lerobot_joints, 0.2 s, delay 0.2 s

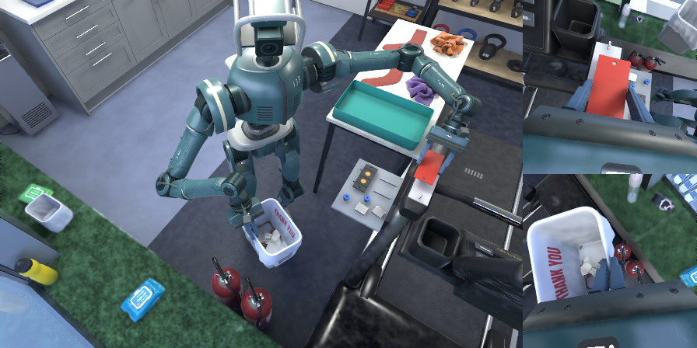R joints 21 48 -16 130 -136 99 35, 437 -271 1024, 47 4 -88, 8 -100 0, 5. L joints 100 69 -94 82 -57 70 -51, 539 342 1146, 31 -56 -77, -87 -49 1, 61. Torso joints 477. Base. Camera 807 -414 1990, -50 24 -83, 46 89 -2
{"right_j1.pos": 20.9, "right_j2.pos": 47.5, "right_j3.pos": -16.0, "right_j4.pos": 129.7, "right_j5.pos": -135.6, "right_j6.pos": 98.8, "right_j7.pos": 34.7, "right_grip.pos": 4, "left_j1.pos": 100.0, "left_j2.pos": 68.6, "left_j3.pos": -93.8, "left_j4.pos": 82.2, "left_j5.pos": -56.6, "left_j6.pos": 69.5, "left_j7.pos": -51.1, "left_grip.pos": 55, "t1.pos": 476.7, "forward.pos": 0.0, "left.pos": 0.0, "turn_left.pos": 0.0}

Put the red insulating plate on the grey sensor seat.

{"right_j1.pos": 20.8, "right_j2.pos": 47.5, "right_j3.pos": -15.8, "right_j4.pos": 129.7, "right_j5.pos": -135.4, "right_j6.pos": 98.7, "right_j7.pos": 34.8, "right_grip.pos": 4, "left_j1.pos": 99.3, "left_j2.pos": 66.4, "left_j3.pos": -93.4, "left_j4.pos": 77.5, "left_j5.pos": -56.2, "left_j6.pos": 70.3, "left_j7.pos": -53.3, "left_grip.pos": 50, "t1.pos": 476.7, "forward.pos": 0.1, "left.pos": -0.2, "turn_left.pos": 0.0}
